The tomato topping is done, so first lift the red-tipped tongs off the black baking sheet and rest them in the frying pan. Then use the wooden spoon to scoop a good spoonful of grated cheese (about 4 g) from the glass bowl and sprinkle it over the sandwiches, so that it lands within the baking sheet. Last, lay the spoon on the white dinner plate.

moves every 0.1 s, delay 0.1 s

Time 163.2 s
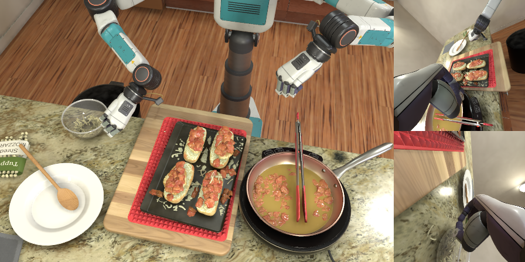C551 R429750457434574511481498402000t517540604i520552601m507533578r492529570l482531563e422692543 L563698447500600500592500539000t522455580i518450619m506463587r491469578l480468571e651679494

R495500502
R496498502
R496497502 L500500500
R496496501
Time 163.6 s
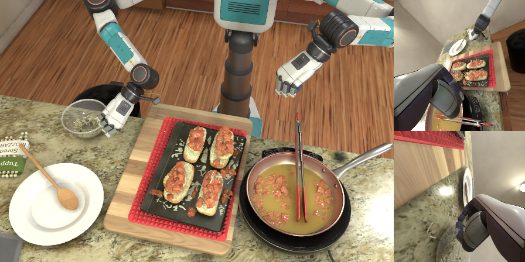C551 R427750458434574512481498402000t517540604i520552601m507533578r492529570l482531563e421691545 L563698447500600500592500539000t522455580i518450619m506463587r491469578l480468571e651679494

R498495500
R499494500t501504498i501495498
R499493501m500500498r500500497l501500499
R499493501m500500497l501500498
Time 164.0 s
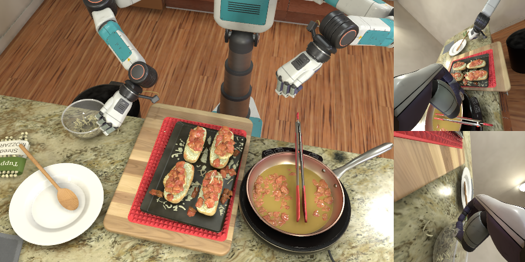C551 R426747458434574512481498402000t517540604i520551601m507533578r492529570l482531563e421690546 L563698447500600500592500539000t522455580i518450619m506463587r491469578l480468571e651679494

R498494501m500500497r500500496l501500498
R496495501m500500497l501500498
R494497502r499500497
R492498502t500502499i499500500m500500499l501500500
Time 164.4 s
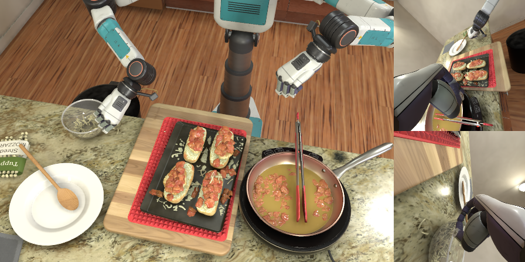C551 R424745458434574511481498402000t517540604i521550601m507533574r492529567l483531560e420689547 L563698447500600500592500539000t522455580i518450619m506463587r491469578l480468571e651679494

R491499503i499501500m500500502r499500501l501500502
R490499503i500501499m500500504r500500502l501500503
R490499503r500500502l501501504
R491499502
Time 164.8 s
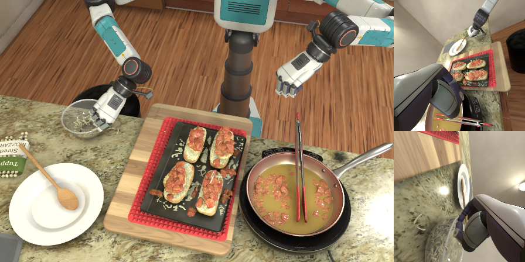C551 R420745459434574511481498402000t517540604i520552602m507533576r492529568l483531561e419689549 L563698447500600500592500539000t522455580i518450619m506463587r491469578l480468571e651679494

R495500501m500500501r500500501
Ri500499500
Rl501500501
Ri500498500
